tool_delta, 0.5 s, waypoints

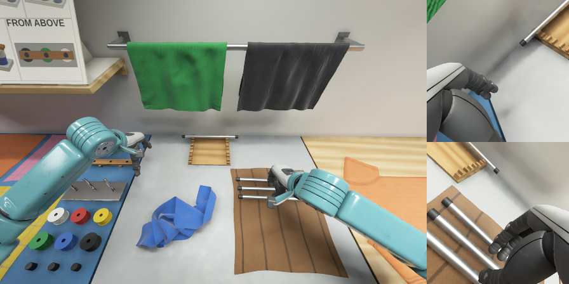R 193 481 267, 0 100 4, 1 -4 100, 24, tips 15 28 125, 21 66 126, 4 67 125. L -240 437 359, 0 100 0, 0 0 -100, 96, tips 15 12 123, 21 -106 124, 4 -106 125. Base. Head 0 45. Camera 1289, 0 71 71, 100 0 0

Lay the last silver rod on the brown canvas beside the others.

R625646487458500499501t500500500i501500500m500500501 L500500500 B500500500 E500500
